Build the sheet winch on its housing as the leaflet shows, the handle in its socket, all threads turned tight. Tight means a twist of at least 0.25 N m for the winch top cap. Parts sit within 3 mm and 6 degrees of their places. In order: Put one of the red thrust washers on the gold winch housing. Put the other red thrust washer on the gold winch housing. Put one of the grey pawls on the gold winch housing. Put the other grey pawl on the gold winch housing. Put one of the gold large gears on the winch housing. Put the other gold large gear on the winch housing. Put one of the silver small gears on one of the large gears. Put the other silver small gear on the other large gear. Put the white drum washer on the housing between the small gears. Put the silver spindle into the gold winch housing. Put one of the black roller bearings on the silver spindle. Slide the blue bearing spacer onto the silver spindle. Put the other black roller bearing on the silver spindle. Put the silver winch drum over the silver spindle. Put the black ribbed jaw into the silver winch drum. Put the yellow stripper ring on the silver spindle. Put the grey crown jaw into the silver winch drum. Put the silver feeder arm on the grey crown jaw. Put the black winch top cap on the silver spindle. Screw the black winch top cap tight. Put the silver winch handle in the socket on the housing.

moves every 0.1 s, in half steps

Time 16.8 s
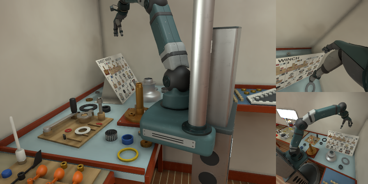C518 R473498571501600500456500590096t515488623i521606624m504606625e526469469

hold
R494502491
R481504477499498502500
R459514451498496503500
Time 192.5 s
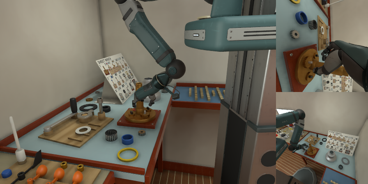C518 R507575449489581557402500482038t515511624i515583626m507543574e494460452

R428454486503482499500
R397454502503482499500
R380456523504486500500
R375462543504492500500
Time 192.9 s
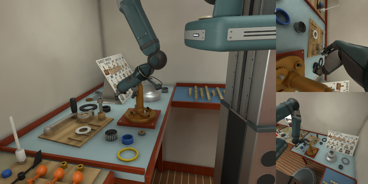C518 R485566451483579558404501471038t515511624i515583626m507543574e494440443

R381474560506498501500
R386484578506504501500
R397496591506506501500
R410508604506510501500
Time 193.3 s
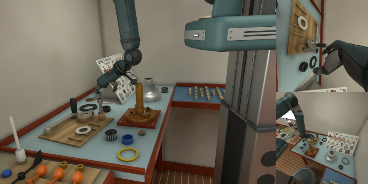C518 R462563469484577562404502473038t515511624i515583626m507543574e498431445

R425522614505512503500
R440534620505514503500
R459542620505514503500
R474550618507516504500
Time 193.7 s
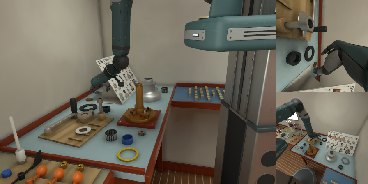C518 R451570494490574567401501484038t515511624i515583626m507543574e500440455

R487550600505514503500
R496540571503510502500
R502524539
R505512515502502501500
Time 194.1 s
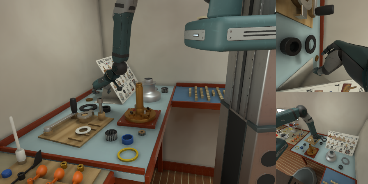C518 R450577507493572569401500490038t515511624i515583626m507543574e501451462

R503504502
hold
hold
R500504500
R500518500e500518500
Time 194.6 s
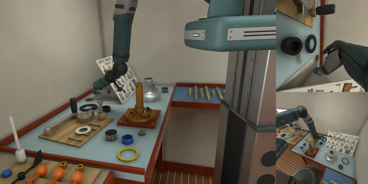C518 R450578507493572569401500490038t515511624i515583626m507543574e502452463

R500536500e500536500
R500546500e500546500
R500544500e500546500
R500538500e500538500
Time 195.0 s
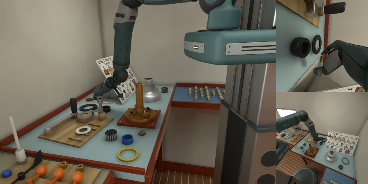C518 R450588507493572569401500490038t515511624i515583626m507543574e502461463

R500522500e500524500
R500506500
hold
hold
R500502500
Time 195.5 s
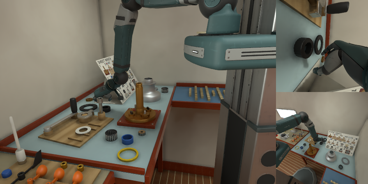C518 R450589507493572569401500490038t515511624i515583626m507543574e502464463

hold
R494500506
R481498516502500501500
R458498533503500502500
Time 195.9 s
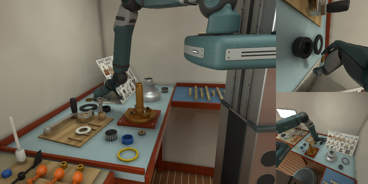C518 R448589509493572569401500490038t515511624i515583626m507543574e502464463

R434498553508498503500
R420496568508498503500
R412496577508498503500
R411494579506498501500
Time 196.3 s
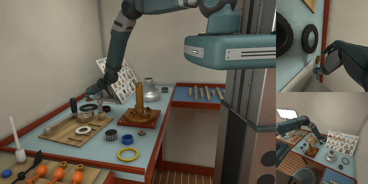C518 R433588522491568572401499489038t515510624i515583626m507543574e501473464

R414494578504500498500
R433494562
R455494543
R475496522
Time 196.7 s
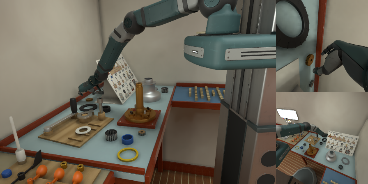C518 R419587536492568573401500488038t515510624i515583626m507543574e503488464

hold
hold
hold
R502500501
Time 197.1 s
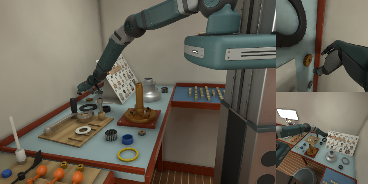C518 R418587537491567573401500488038t515510624i515583626m507543574e503490464

R507512500
R514526499
R515534498
R513534498502500501500
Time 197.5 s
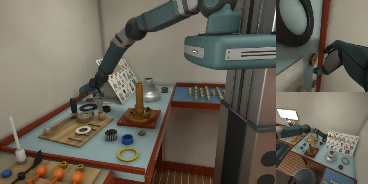C518 R421592537492567574401500489038t515510624i515583626m507543574e504493464

R507532500
R503526499500500500500
R501516498
hold
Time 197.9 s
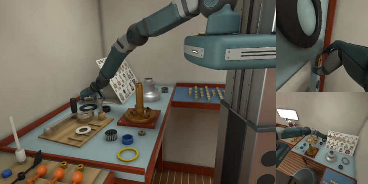C518 R421597537492567574401500489038t515510624i515583626m507543574e505499463

hold
Rt500506500i500496500
hold
Ri500496500
Rt500504500i500495500
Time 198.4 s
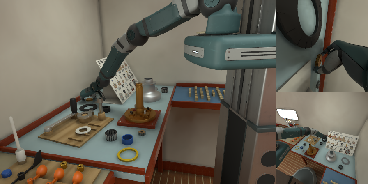C518 R421597537492567574401500489031t515515624i515580626m507543574e505499463

Ri500495500
Rt500503500i500494500
Rt500504500i500494500
Ri500499500
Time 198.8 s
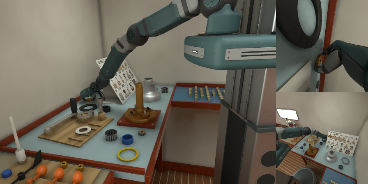C518 R421597537492567574401500489026t514518624i515575626m507543574e505499463

Rt501502500i501496499
Rt501506499i501492498m500500498
Rt501510499i501488498m500500497
Rt501510498m500500497
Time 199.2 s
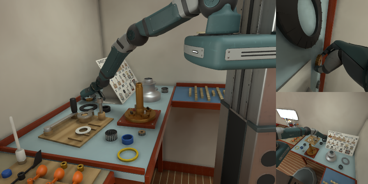C518 R421597537492567574401500489025t514518624i515573625m507543572e505499463

Rt501511498m500500497
Rt501508499i501493499m500500497
Rt501505500i501496500m500500497
Rm500500497
Rm500501498
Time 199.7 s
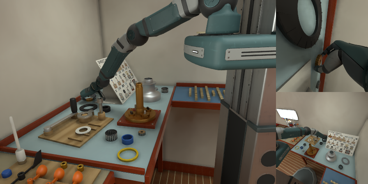C518 R421597537492567574401500489026t515518625i515573626m507543567e505499463

R500498500t501505499
R499486497497500501500
R501470494496502502500
R506456478489504503500t500506499i500494499
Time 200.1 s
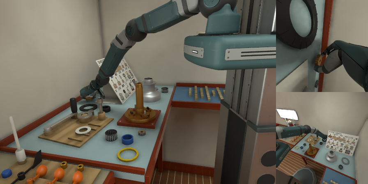C518 R422593535492568573400499490026t515518624i515574626m507544566e504495464

R513454461480508502500t500505500m500500501
R523458439467516503500t500506499
R532462426457522502500t500507499i501493499m500500499
R538462423451528500500t500509499i501492499m500500498
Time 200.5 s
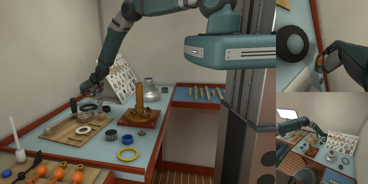C518 R427585522498584554400496503026t515518624i515573626m507544566e501474463

R543460426450532497500t500510498i501491498m500500497
R547462435450536493500t500511498i501490498m500501498
R549460443451538491500i501489498m500501498
R552460450455540489500
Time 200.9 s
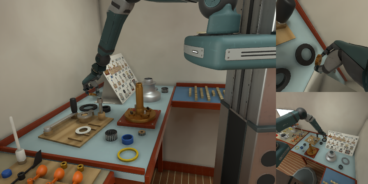C518 R437578507512597522404505528025t515519624i515573625m507545563e502456461

R554460454458542488500
R557462460460544485500
R560464464461546483500
R562466468464548482500
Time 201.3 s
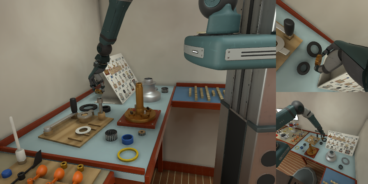C518 R449570497523597489419525552025t515519624i515573625m507545563e506444459

R567468468467548482500
R568472469469550481500
R570474470472550480500
R573478472475550480500
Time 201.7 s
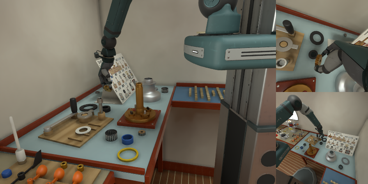C518 R464564490525588461445546569025t515519624i515573625m507545563e510435459

R573482472477550481500
R562490475483544482500
R549494481487532487500
R528498489494518491500
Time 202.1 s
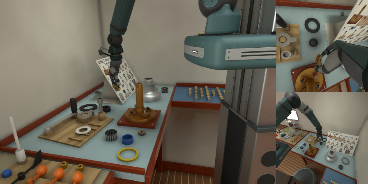C518 R476562484521581445471559575025t515519624i515573625m507545563e515431460

R509498496
R500498500498500499500
hold
R500500500
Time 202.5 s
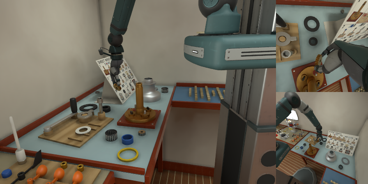C518 R476562484521580444472560575025t515519624i515573625m507545563e515430460

B499500500
B490500500
B475500500
B460500500
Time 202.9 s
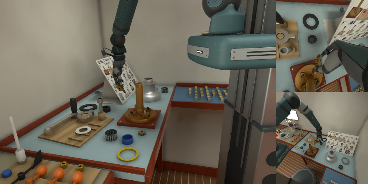C518 R482563484521580444472560575025t515519624i515573625m507545563e519431460

B452500500
B455500500
B466500501
B484500501
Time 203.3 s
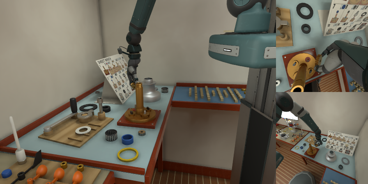C518 R500562484521580444472560575025t515519624i515573625m507545563e537430460

hold
hold
hold
hold
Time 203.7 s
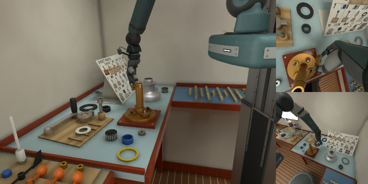C518 R499562484521580444472560575025t515519624i515573625m507545563e538431460

hold
hold
hold
hold
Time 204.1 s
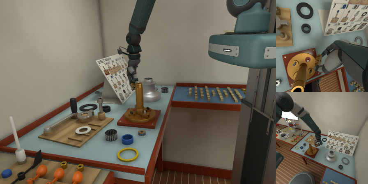C518 R499562484521580444472560575025t515519624i515573625m507545563e538431460

R502502497496510495500
R500506493491524488500
R499510490487536480500
R500512488485542474500
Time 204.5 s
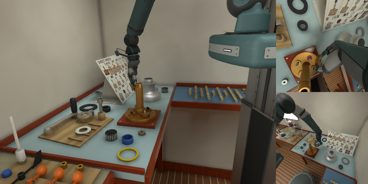C518 R499563482517573434493567574025t515519624i515573626m507545563e536433461

R501516487486544473500
R502518485490546470500
R502518485491546469500
R501518487492544467500
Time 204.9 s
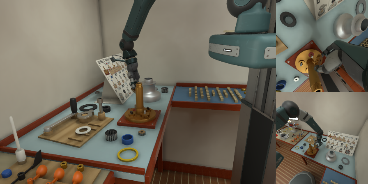C518 R499567479509565425531570564025t515519624i515573626m507545563e532442463

R500520488495542466500
R500520488497542463500
R500518488500540462500
R500518488501538461500
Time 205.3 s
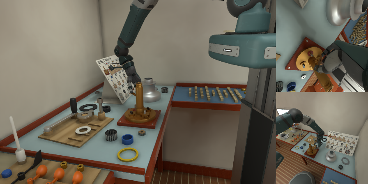C518 R499571476503562422565558549025t515519624i515573626m507545563e528452464

R499518490502536459500
R499518490504536455500
R499516490507532455500
R501516491508530456500
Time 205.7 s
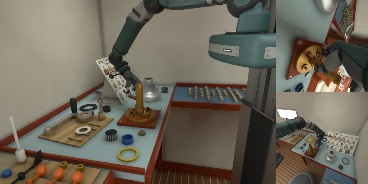C518 R498574474503564423590532530025t515519624i515573626m507545563e525467464

R501516491509528454500
R500516493509524454500
R500518496508516465500
R501518498505510477500
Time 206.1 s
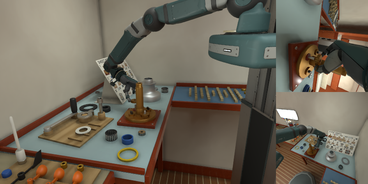C518 R498578473510567427599503517025t515519624i515573626m507545563e524485462

R503512499
hold
hold
R500498500500500500500
R500500500
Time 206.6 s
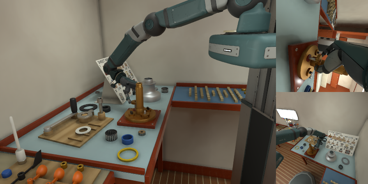C518 R499579473511567427599500516025t515519624i515573626m507545563e524490462

R500506500
R500512500
R500514500
R500512500
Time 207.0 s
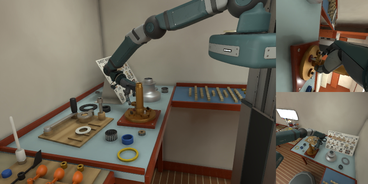C518 R499582473512567427599500516025t515519624i515573625m507545563e524493461

R500506500
hold
hold
R500506500
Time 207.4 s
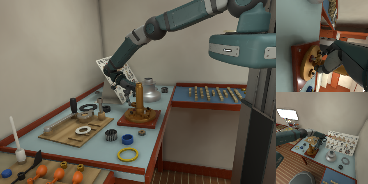C518 R499582473511567427599500516025t515519624i515573625m507545563e525494461

R500514500
R500518500
R499518502
R500518500
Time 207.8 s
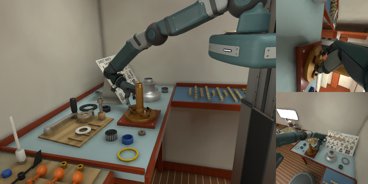C518 R498586473512567427599500516025t515519624i515573625m507545563e526499460

R500516500
R500510500
hold
hold
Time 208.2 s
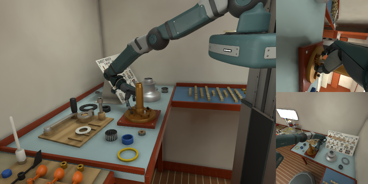C518 R499588473512567427599500516025t515519624i515573625m507545563e527504459

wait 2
Rt501505499i501495499
Rt501500500i500499500
Rt500498500i500502500
Rt500496500i500504500
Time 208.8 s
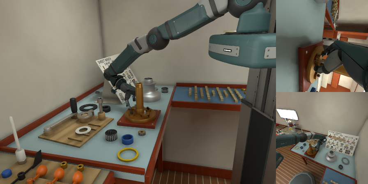C518 R499588473511567427599500516028t515517624i515574626m507545563e527504460

Rt500495500i500507500m500499503
Rm500499507
Rt500499500i500503500m500498507
Rm500500506
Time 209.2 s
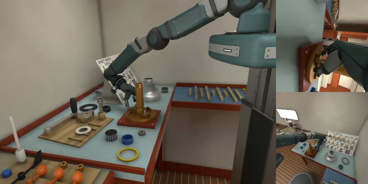C518 R499588473511567427599500516034t515513624i515580626m507544569e527504460

R500492500499498502500m500500505
R498476499497496505500i500499500
R493460496493490515500t500503500i500498500
R488450493488480528500t500507500i500494500m500500499
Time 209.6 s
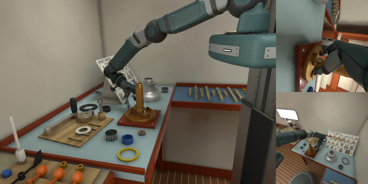C518 R498584473511566425598505519033t515514624i515580626m507544574e525494461

R484452488484472537500t500502500i500498500m499500500
R482462487484468542500t500506499i500494499m500500499
R482472484485464543500t500499500i500501500m500500501
R482478484486462541500
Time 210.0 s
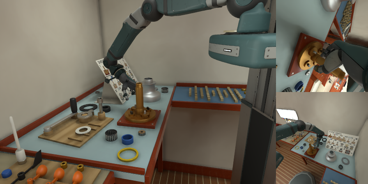C518 R495575470510560421586535538025t515519624i515575625m506544573e522472461

R483480482488460542500
R484482483491460541500
R487484480492458540500
R488484478494458536500
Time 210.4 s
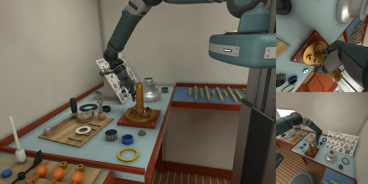C518 R492572466517558420557560556029t515517624i515577626m506544574e522458457

R489486477496456537500
R489486477499456537500
R492488474501456536500
R495488474504456535500
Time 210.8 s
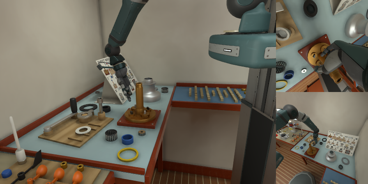C518 R490569461526562426519571567029t515517624i515577626m506544574e523446453

R497490470505454534500
R501492468507454535500
R505496465510454534500
R506498464511454532500
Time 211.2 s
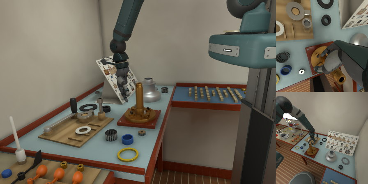C518 R490568455532573439478568570029t515517624i515577626m506544574e525435446

R510502461513454532500
R514506459515454533500
R517510457516454531500
R519512453517454529500
